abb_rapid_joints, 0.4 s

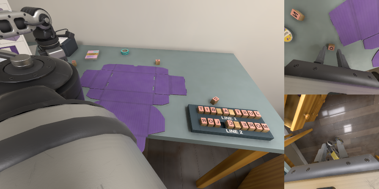R joints 94 97 -80 133 -81 100 -101, 270 -370 113, 0 0 -100, -68 -74 0, 34. L joints 81 134 -90 100 -85 83 -28, 85 629 50, 0 0 -100, 12 -99 0, 34. Torso joints 311. Base. Head 54 46. Camera 87 65 385, 41 57 -72, 81 -58 0
T_ROB_R: MoveAbsJ [93.7,97.5,-80.0,132.7,-81.0,100.4,-101.3], vmax, fine, tool0;
T_ROB_R: g_MoveTo 33.8;
T_ROB_L: MoveAbsJ [81.3,133.8,-90.2,99.8,-85.2,82.6,-27.7], vmax, fine, tool0;
T_ROB_L: g_MoveTo 33.9;
Set_torso [311.0];
Set_base [0.0,0.0,0.0];
Set_head [54.3,45.8];

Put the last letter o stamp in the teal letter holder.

T_ROB_R: MoveAbsJ [93.7,97.4,-80.0,132.7,-81.0,100.5,-101.2], vmax, fine, tool0;
T_ROB_L: MoveAbsJ [82.6,133.7,-91.9,99.6,-86.1,81.8,-26.4], vmax, fine, tool0;
Set_base [0.2,-0.1,0.0];
